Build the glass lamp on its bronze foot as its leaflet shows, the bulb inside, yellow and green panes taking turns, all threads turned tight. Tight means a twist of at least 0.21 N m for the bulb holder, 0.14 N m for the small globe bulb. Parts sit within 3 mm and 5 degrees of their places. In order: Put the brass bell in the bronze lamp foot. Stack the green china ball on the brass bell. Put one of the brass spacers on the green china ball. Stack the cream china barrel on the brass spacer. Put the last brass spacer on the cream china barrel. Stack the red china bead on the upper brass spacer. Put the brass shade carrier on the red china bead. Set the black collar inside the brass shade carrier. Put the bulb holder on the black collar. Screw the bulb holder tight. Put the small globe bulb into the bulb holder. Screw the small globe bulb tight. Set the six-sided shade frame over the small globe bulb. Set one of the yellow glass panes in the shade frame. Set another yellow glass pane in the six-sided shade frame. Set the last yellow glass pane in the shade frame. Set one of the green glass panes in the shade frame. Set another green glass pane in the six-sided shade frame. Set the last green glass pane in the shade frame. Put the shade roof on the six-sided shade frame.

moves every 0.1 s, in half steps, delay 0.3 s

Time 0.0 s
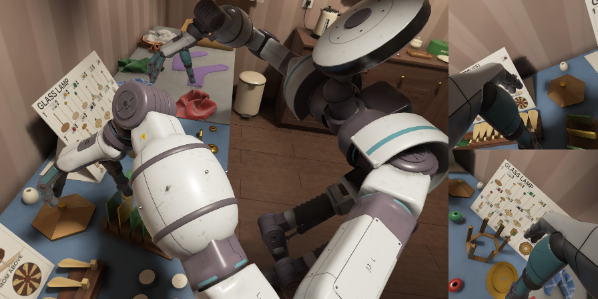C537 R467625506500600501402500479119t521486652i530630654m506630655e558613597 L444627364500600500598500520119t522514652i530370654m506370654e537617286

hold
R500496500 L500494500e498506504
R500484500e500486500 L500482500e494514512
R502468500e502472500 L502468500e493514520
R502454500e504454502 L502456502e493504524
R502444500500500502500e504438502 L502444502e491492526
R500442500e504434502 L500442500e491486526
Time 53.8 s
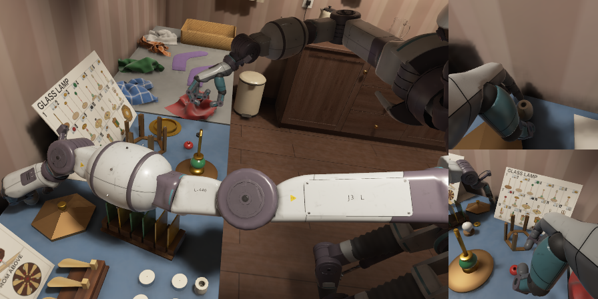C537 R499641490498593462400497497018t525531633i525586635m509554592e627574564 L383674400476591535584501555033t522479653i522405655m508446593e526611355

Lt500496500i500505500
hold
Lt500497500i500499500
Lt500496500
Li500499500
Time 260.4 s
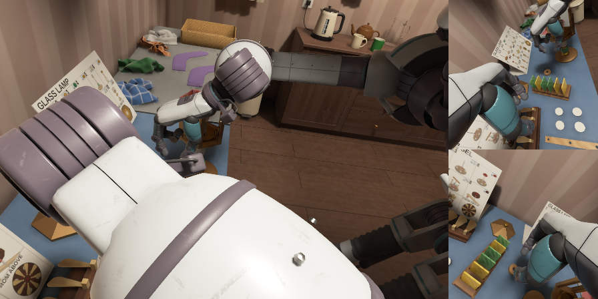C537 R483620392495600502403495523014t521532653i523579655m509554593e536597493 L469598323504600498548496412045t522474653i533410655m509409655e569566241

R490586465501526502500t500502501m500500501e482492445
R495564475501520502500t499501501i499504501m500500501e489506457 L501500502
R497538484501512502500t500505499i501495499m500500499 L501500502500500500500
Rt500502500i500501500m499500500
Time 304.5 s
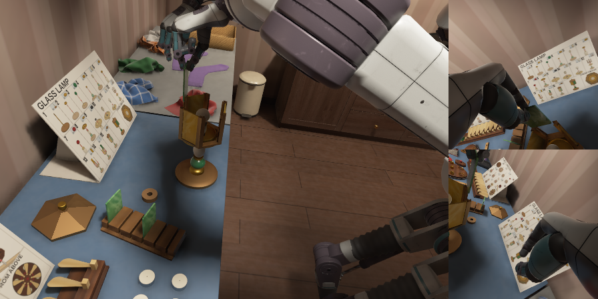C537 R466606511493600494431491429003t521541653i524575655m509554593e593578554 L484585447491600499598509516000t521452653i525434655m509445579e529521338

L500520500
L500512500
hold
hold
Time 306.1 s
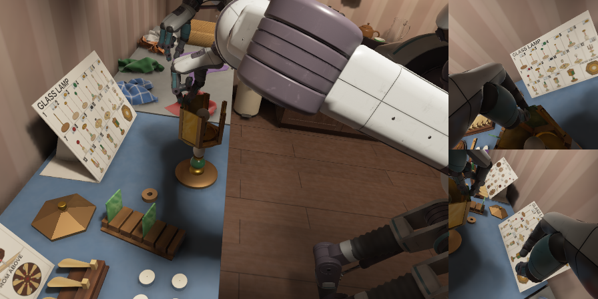C537 R466606511494600494431491429003t521541653i524575655m509554593e593578554 L483612448489599499598511518000t521452653i525434655m509444579e524533341

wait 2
Lt503490497i502510497
Lt501497499i501504499
Lt500501500i499500500
Li499500500
Lt500501500i500499500
Li500499499
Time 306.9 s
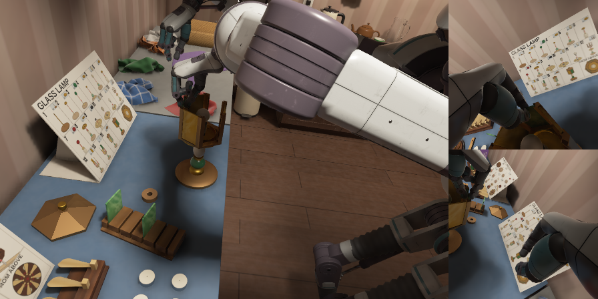C537 R466606511494600494431491429003t521541653i524575655m509554593e593578554 L484614448489599499598511518000t522453653i525433655m509444579e524535341

Lt500503500i500497499
Lt500507500i499492499m500501504
Li499492500m500500505
Lt500502500i499495500m500503506
Lm500501507
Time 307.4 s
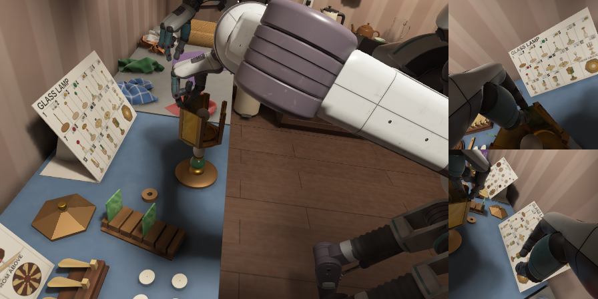C537 R466606511494600494431491429003t521541653i524575655m509554593e593578554 L484614448489599499598511518000t521455653i525431655m509444579e523535341

Lm500499505
Lm500499505
hold
Lm500500503
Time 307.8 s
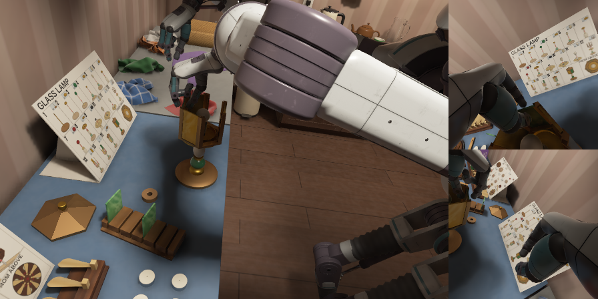C537 R466606511494600494431491429003t521541653i524575655m509554593e593578554 L484614448489599499598511518004t521460653i524424654m509447586e523535341

L500498500
L500496500
L500480500
L499460498
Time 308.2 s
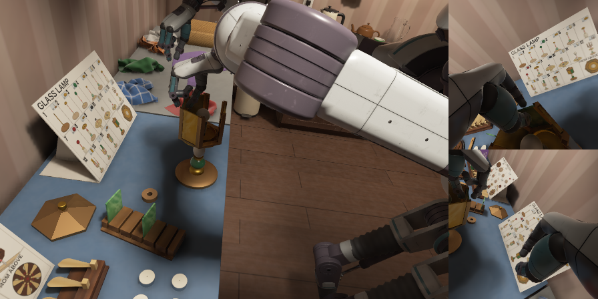C537 R466606511494600494431491429003t521541653i524575655m509554593e593578554 L484614448489599499598511518004t521460653i524424654m509446592e523535341

L499442490500502500500m499500501e511466482
L496440474e514462469
L489446443500506500500e514468435
L485462415499508498500e513484402
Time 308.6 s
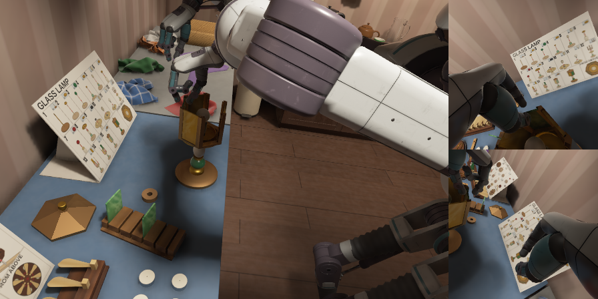C537 R466606511494600494431491429003t521541653i524575655m509554593e593578554 L483609448489599499598511518004t521460653i524424654m509445592e524533341

L479478394499510498500e515494383
L480490389499510498500e519500382
L480502389499510498500e523506382
L481510393500510500500e526516384
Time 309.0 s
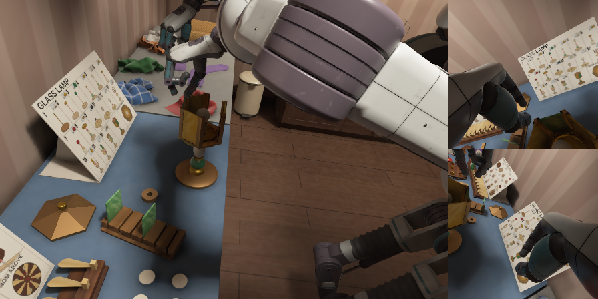C537 R466606512493600494431491429003t521541653i524575655m509554593e593578554 L481599435489599499598511514004t521460653i524424654m508446593e527527329

L481528395500512500500e528524390
L483544401499512498500
L484564411499512498500
L487580422499512498500e519550423
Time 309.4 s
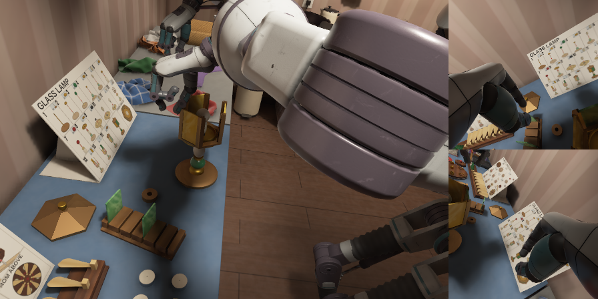C537 R466606511493600494431491429003t521541653i524575655m509554593e593578554 L477600413489599500599511506004t521460653i524424654m508446593e531528305

L489590434499510498500e515550439
L490594445499510498500e513552446
L492600452500510500500e510556455
L491602455500510500500e509558460
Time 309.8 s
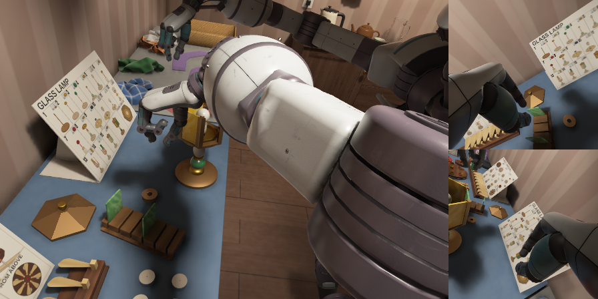C537 R466606511493600494431491429003t521541653i524575655m509554593e593578554 L474613396490600500599510498004t521460653i524424654m508446593e536537287

L494604458500510500500e508560464
L492596461500508500500e507554469
L495578468502506499500e509542474
L498554478502506499500e506530486
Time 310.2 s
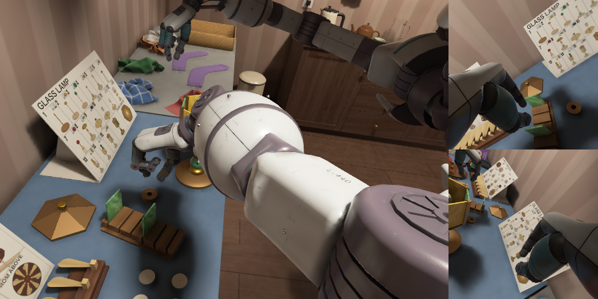C537 R466606511493600494431491429003t521541653i524575655m509554593e593578554 L473633386491600501599509491004t521460653i524424654m508446593e538547278

L499526488
hold
hold
hold
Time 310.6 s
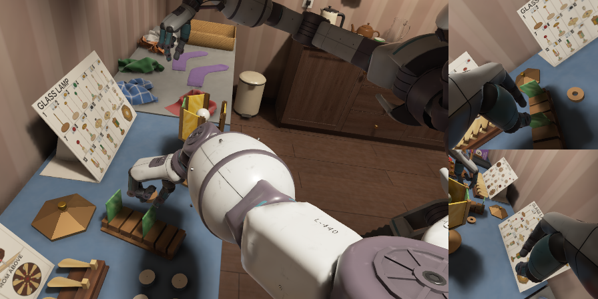C537 R466606511493600494431491429003t521541653i524575655m509554593e593578554 L472648381492600501599508486004t521460653i524424654m508446593e539556273

hold
L498514501
L498528501498500499500
L500536500
L498530501
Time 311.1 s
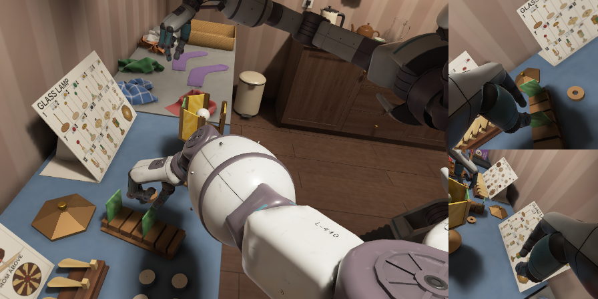C537 R466606511494600494431491429003t521541653i524575655m509554593e593578554 L472648380491600502599509486004t521460653i524424654m508446593e540557272

L500528500
L500524500e495510506
L500516500
hold
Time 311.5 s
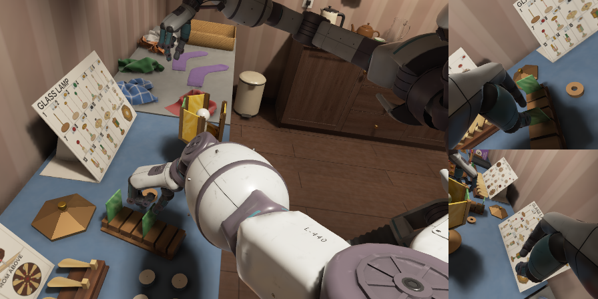C537 R466606511494600494431491429003t521541653i524575655m509554593e593578554 L471654380492600501599508486004t521460653i524424654m508446593e538560273

hold
hold
Lt500497500i500502500
Lt500495500i500503500
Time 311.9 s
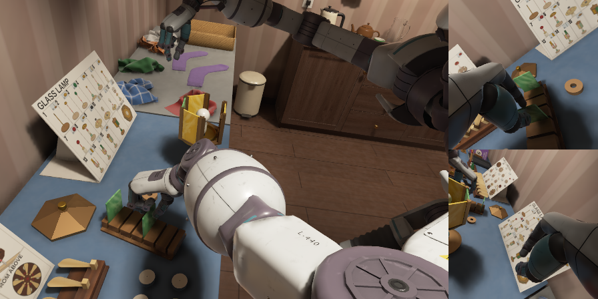C537 R466606511494600494431491429003t521541653i524575655m509554593e593578554 L471657380492600501599508486004t521460653i524424654m508446593e538562274

hold
Lt500495500i500503500
Lt500496500i500503500
Lt500496500i500504500
Lt500496500i500504500
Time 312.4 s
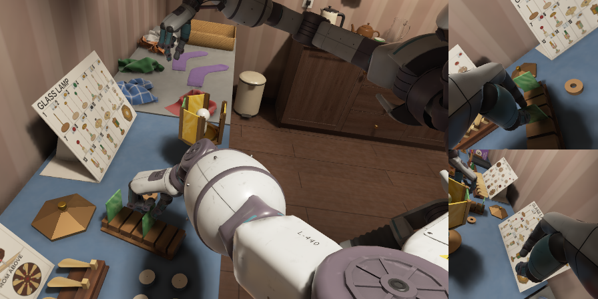C537 R466606511494600494431491429003t521541653i524575655m509554593e593578554 L471657380492600501599508486000t521455653i524427655m508446593e538562274

Lt500500499i500501500
Lt501495498i501504498m501500499
Lt501490496i502509496m501501496
Lt501486495i502512495
